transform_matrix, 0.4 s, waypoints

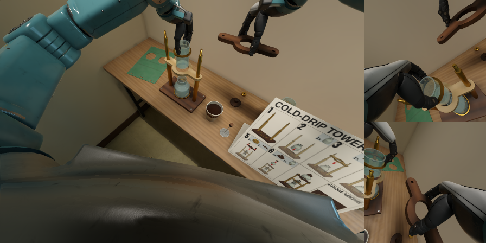R 591 -120 1092, 0 0 -100, 96 28 0, 86, tips 15 -3 125, 21 99 126, 4 97 125. L 585 104 1055, 0 0 -100, -96 29 0, 52, tips 16 -12 124, 21 -78 125, 4 -79 126. Base. Camera 126 13 1349, 43 9 -90, 20 -98 0
right matrix: -0.285 0.959 -0.001 0.591 0.959 0.285 0.003 -0.120 0.003 0.000 -1.000 1.092; gripper: 0.086; thumb: 0.015 -0.003 0.125; index: 0.021 0.099 0.126; middle: 0.004 0.097 0.125
left matrix: -0.289 -0.957 0.001 0.585 -0.957 0.289 0.005 0.104 -0.005 0.000 -1.000 1.055; gripper: 0.052; thumb: 0.016 -0.012 0.124; index: 0.021 -0.078 0.125; middle: 0.004 -0.079 0.126
base: 0.000 0.000 0.000

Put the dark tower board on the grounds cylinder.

right matrix: -0.285 0.959 -0.001 0.591 0.959 0.285 0.003 -0.120 0.003 0.000 -1.000 1.093; gripper: 0.071; thumb: 0.017 0.015 0.126; index: 0.021 0.091 0.128; middle: 0.004 0.089 0.126
left matrix: -0.289 -0.957 -0.003 0.584 -0.957 0.289 0.008 0.103 -0.007 0.006 -1.000 1.048; gripper: 0.037; thumb: 0.016 -0.032 0.121; index: 0.021 -0.066 0.123; middle: 0.005 -0.071 0.123
